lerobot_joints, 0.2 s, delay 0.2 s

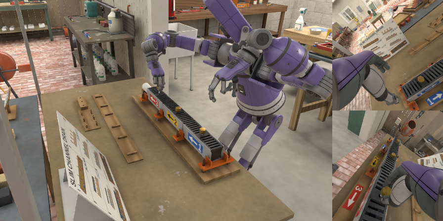R joints 131 68 -96 109 121 -66 -43, 450 -200 155, -1 0 -100, 18 98 0, 20, tips 14 29 124, 23 63 125, 6 64 125, -11 43 56. L joints 146 74 -81 106 92 -88 24, 479 322 318, 0 0 -100, -99 17 0, 71, tips 15 -4 125, 24 -90 125, 6 -90 126, -10 -40 66. Torso joints 399. Base. Camera 1104 971 728, -45 -76 -47, -86 51 0
{"right_j1.pos": 131.3, "right_j2.pos": 68.2, "right_j3.pos": -96.3, "right_j4.pos": 109.3, "right_j5.pos": 120.8, "right_j6.pos": -65.5, "right_j7.pos": -43.3, "right_grip.pos": 20, "right_thumb_x.pos": 14.4, "right_thumb_y.pos": 28.6, "right_thumb_z.pos": 123.8, "right_index_x.pos": 23.4, "right_index_y.pos": 62.5, "right_index_z.pos": 125.2, "right_middle_x.pos": 5.8, "right_middle_y.pos": 63.7, "right_middle_z.pos": 124.7, "right_ring_x.pos": -10.5, "right_ring_y.pos": 43.3, "right_ring_z.pos": 55.7, "left_j1.pos": 145.6, "left_j2.pos": 73.8, "left_j3.pos": -80.7, "left_j4.pos": 106.4, "left_j5.pos": 92.4, "left_j6.pos": -87.6, "left_j7.pos": 24.5, "left_grip.pos": 74, "left_thumb_x.pos": 15.3, "left_thumb_y.pos": -3.6, "left_thumb_z.pos": 124.7, "left_index_x.pos": 24.2, "left_index_y.pos": -90.0, "left_index_z.pos": 125.4, "left_middle_x.pos": 6.4, "left_middle_y.pos": -90.0, "left_middle_z.pos": 125.5, "left_ring_x.pos": -9.8, "left_ring_y.pos": -40.2, "left_ring_z.pos": 66.0, "t1.pos": 399.0, "forward.pos": 0.0, "left.pos": 0.0, "turn_left.pos": 0.0}

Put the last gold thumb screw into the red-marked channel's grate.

{"right_j1.pos": 130.3, "right_j2.pos": 68.5, "right_j3.pos": -96.6, "right_j4.pos": 109.7, "right_j5.pos": 120.1, "right_j6.pos": -64.5, "right_j7.pos": -43.6, "right_grip.pos": 5, "right_thumb_x.pos": 15.9, "right_thumb_y.pos": 44.6, "right_thumb_z.pos": 118.9, "right_index_x.pos": 22.0, "right_index_y.pos": 53.8, "right_index_z.pos": 122.4, "right_middle_x.pos": 5.6, "right_middle_y.pos": 57.7, "right_middle_z.pos": 122.3, "right_ring_x.pos": -10.5, "right_ring_y.pos": 43.4, "right_ring_z.pos": 55.7, "left_j1.pos": 145.6, "left_j2.pos": 73.8, "left_j3.pos": -80.7, "left_j4.pos": 106.4, "left_j5.pos": 92.4, "left_j6.pos": -87.6, "left_j7.pos": 24.5, "left_grip.pos": 75, "left_thumb_x.pos": 15.4, "left_thumb_y.pos": -3.0, "left_thumb_z.pos": 124.7, "left_index_x.pos": 24.2, "left_index_y.pos": -90.2, "left_index_z.pos": 125.3, "left_middle_x.pos": 6.4, "left_middle_y.pos": -90.1, "left_middle_z.pos": 125.5, "left_ring_x.pos": -9.9, "left_ring_y.pos": -40.2, "left_ring_z.pos": 66.1, "t1.pos": 399.0, "forward.pos": 0.2, "left.pos": 0.0, "turn_left.pos": 0.0}
